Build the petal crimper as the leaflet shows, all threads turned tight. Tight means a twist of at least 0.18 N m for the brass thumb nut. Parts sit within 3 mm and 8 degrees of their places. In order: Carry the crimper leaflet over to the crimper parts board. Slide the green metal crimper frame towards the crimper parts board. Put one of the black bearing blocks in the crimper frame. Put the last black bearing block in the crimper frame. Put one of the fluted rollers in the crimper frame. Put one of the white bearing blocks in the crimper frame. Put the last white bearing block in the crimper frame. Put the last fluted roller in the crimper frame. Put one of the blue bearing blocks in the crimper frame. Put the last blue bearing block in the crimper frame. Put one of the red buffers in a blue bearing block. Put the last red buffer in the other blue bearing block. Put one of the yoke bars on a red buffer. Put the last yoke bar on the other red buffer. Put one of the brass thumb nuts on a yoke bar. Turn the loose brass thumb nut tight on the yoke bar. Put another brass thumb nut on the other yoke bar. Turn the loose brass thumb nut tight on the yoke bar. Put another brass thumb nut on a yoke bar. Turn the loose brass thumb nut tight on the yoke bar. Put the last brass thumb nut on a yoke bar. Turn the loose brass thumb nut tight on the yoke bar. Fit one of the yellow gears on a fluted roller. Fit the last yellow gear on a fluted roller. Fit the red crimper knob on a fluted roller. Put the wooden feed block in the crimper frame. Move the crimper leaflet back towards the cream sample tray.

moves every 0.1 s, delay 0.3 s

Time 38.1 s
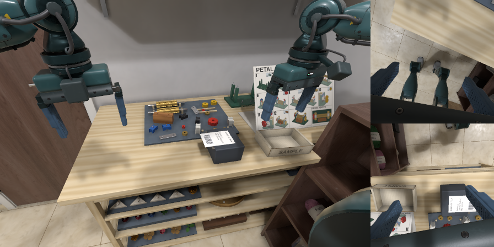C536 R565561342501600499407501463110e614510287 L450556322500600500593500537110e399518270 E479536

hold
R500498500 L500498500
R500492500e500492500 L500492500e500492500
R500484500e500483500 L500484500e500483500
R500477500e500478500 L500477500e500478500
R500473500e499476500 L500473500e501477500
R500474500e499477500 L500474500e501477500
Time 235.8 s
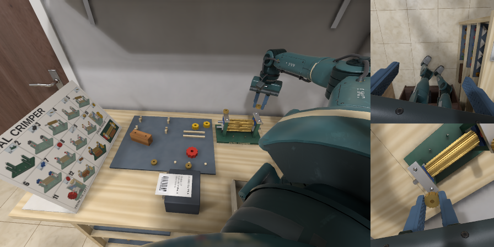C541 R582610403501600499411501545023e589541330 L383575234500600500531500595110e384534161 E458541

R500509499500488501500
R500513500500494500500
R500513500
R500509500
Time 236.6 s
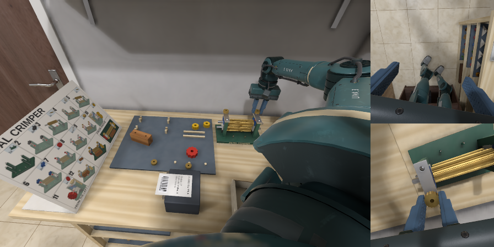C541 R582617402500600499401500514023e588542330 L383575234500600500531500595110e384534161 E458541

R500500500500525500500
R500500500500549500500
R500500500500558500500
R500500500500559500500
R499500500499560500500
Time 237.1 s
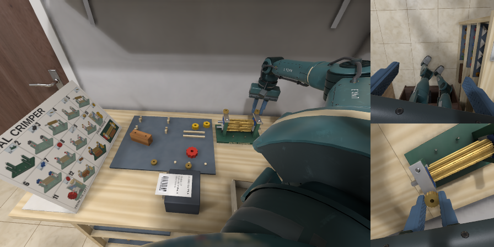C541 R582617402500600499407500538023e588542330 L383575234500600500531500595110e384534161 E458541

R499500500499560500500
R499500501500560500500
R499500501500560500500
R499500501500560500500
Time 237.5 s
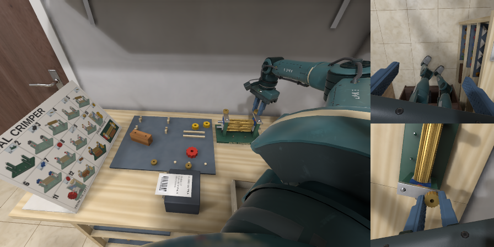C541 R582617402500600500470501595023e588542330 L383575234500600500531500595110e384534161 E458541

R499501501499560500500
R499500502499559500500
R500500502500559500500
R500500502500560500500
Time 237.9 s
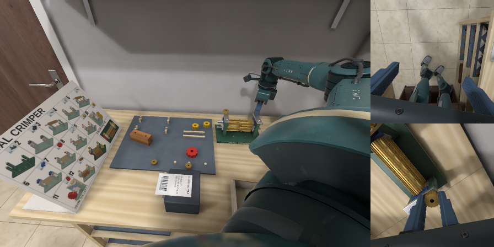C541 R582617402501600500545500589023e589543330 L383575234500600500531500595110e384534161 E458541

R500500502500560500500e499497501
R500500502501560500500
R501500502500560500500
R501500502500560500500
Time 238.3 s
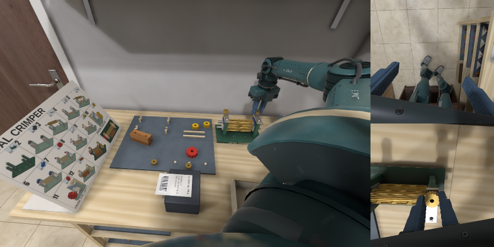C541 R582617402501600499599499511023e588543330 L383575234500600500531500595110e384534161 E458541

R501500502500560500500
R501500502500559500500
R502500502500560499500
R502500501500560499500
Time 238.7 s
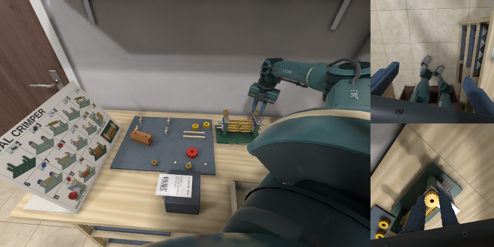C541 R582618402500600499571499430023e588543331 L383576234500600500531500595110e384535161 E458541

R502500501500560500500
R502500501500560500500
R502500500499560500500
R501500500499560500500
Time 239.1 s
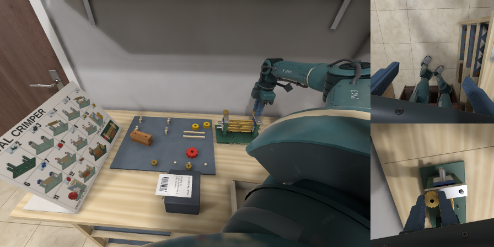C541 R582618402500600500491500400023e588543330 L383576234500600500531500595110e384535161 E458541

R501500500499556500500
R501500500499535500500
R501500500499513500500
hold
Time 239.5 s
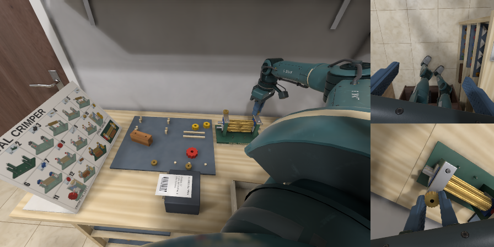C541 R582618402500600500417500444023e589543330 L383576234500600500531500595110e384535161 E458541

hold
R501500500500490500511
R501500500500478500500
R500500500500461500500
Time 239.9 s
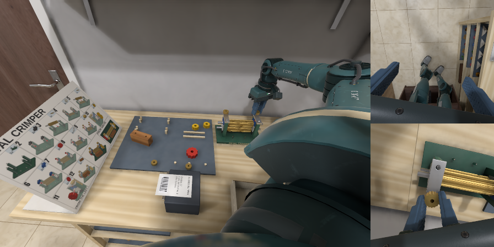C541 R582618402500600500407500463023e589543330 L383576234500600500531500595110e384535161 E458541

R499500500500448500500
R499500500500442500500
R500501500500440500500
R500500500500440500500
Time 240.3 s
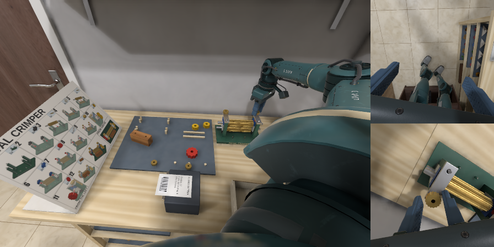C541 R582618402500600500424500435034e589543330 L383576234500600500531500595110e384535161 E458541

R500500500500440500500
R500500500501440500500
R499500500501441500500
R500500500501441500500
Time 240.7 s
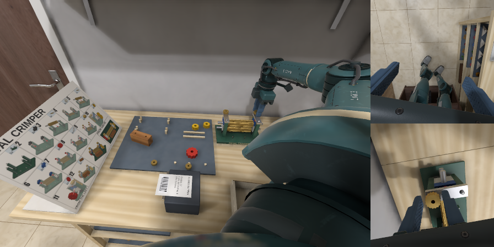C541 R582618402500600499512499401034e588544330 L383576234500600500531500595110e384535161 E458541

R500500500500440500500
R500500500500440500500
R499500500501440500500
R500500500501440500500
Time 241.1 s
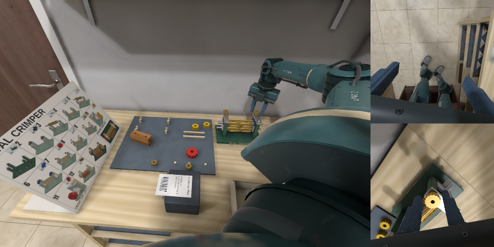C541 R582618402500600500578500437034e588544330 L383576234500600500531500595110e384535161 E458541

R500500500500440500500
R500500500500440500500
R500500500501441500500
R500500500501441500500
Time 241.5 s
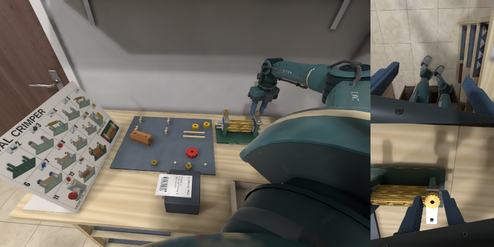C541 R582618402500600500595500532034e589544330 L383576234500600500531500595110e384535161 E458541

R500500500500441500500
R500500500500440500500
R500500500500440500500
R500500500501440500500e499497501 Le501500500
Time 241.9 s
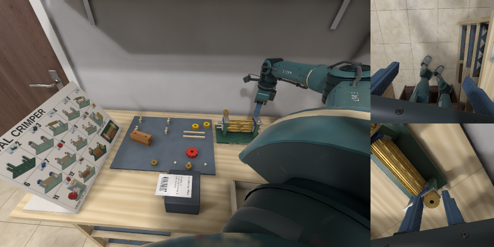C541 R582618402500600500546500589034e589544330 L383576234500600500531500595110e384535161 E458541

R500500500501440500500
R500500500500440500500
R500500500500445500467
R500500500500465500500
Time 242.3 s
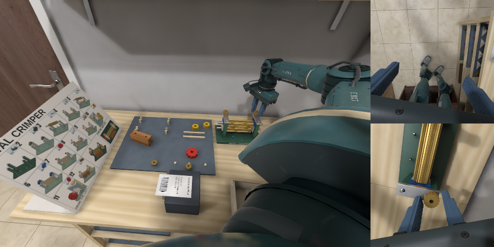C541 R582619402500600500450500586034e588545330 L383576234500600500531500595110e384535161 E458541

R500500500500487500500
hold
R499500500500504500500
R499500500500524500500
